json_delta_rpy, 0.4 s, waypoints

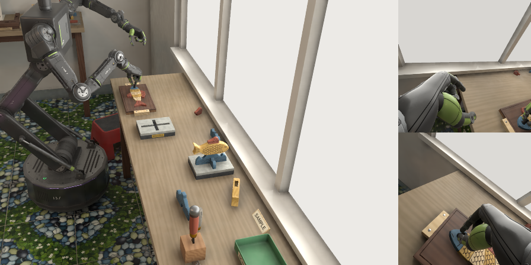R 453 23 59, -5 13 -99, 90 43 1, 0, tips 14 36 125, 16 55 126, 6 44 68, -9 41 60, -21 40 54. L 453 307 189, 19 -71 -68, -97 -25 0, 34, tips 15 -13 125, 15 -81 125, 6 -43 74, -10 -40 66, -21 -39 59. Base. Camera 740 -2135 1105, 4 84 -54, 100 -2 4

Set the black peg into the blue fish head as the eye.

{"right": {"position": {"x": -0.4, "y": -0.3, "z": -12.0}, "rotation": {"roll": -0.2, "pitch": 0.0, "yaw": 0.0}, "thumb": {"thumb_x": 0.8, "thumb_y": 6.5, "thumb_z": -1.4}, "index": {"index_x": 0.7, "index_y": -5.9, "index_z": -1.8}, "middle": {"middle_x": 0.0, "middle_y": 0.0, "middle_z": -0.1}, "ring": {"ring_x": -0.1, "ring_y": 0.2, "ring_z": 0.0}, "little": {"little_x": 0.3, "little_y": 0.0, "little_z": -0.1}}, "left": {"position": {"x": 0.1, "y": 0.1, "z": -0.1}, "thumb": {"thumb_x": 0.0, "thumb_y": 0.7, "thumb_z": 0.0}, "index": {"index_x": 0.0, "index_y": 0.1, "index_z": 0.0}, "middle": {"middle_x": 0.0, "middle_y": 0.0, "middle_z": 0.1}, "ring": {"ring_x": 0.0, "ring_y": 0.0, "ring_z": 0.1}, "little": {"little_x": 0.3, "little_y": 0.0, "little_z": 0.1}}, "base": {"forward": 0.1, "left": 0.0, "turn_left": 0.0}}
